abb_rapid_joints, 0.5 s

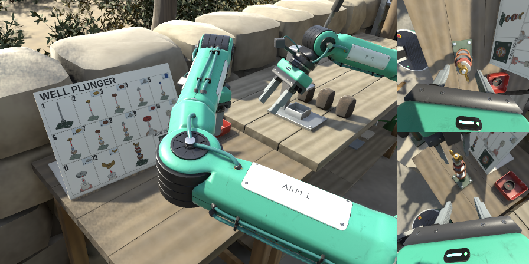R joints 91 22 -75 88 -85 71 -8, 650 48 241, 16 54 -83, 96 -28 0, 56. L joints 94 33 -82 77 91 -101 -51, 695 214 197, 1 0 -100, 100 -9 1, 64. Torso joints 588. Camera 87 671 654, 69 -48 -54, -54 -84 5
T_ROB_R: MoveAbsJ [91.0,22.1,-75.2,87.9,-85.3,71.2,-8.0], vmax, fine, tool0;
T_ROB_R: g_MoveTo 55.7;
T_ROB_L: MoveAbsJ [94.3,33.3,-81.8,77.1,90.9,-100.5,-51.2], vmax, fine, tool0;
T_ROB_L: g_MoveTo 63.9;
Set_torso [588.0];

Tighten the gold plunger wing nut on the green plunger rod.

T_ROB_L: MoveAbsJ [96.4,32.6,-80.6,75.7,92.0,-103.3,-51.6], vmax, fine, tool0;
T_ROB_L: g_MoveTo 100.0;
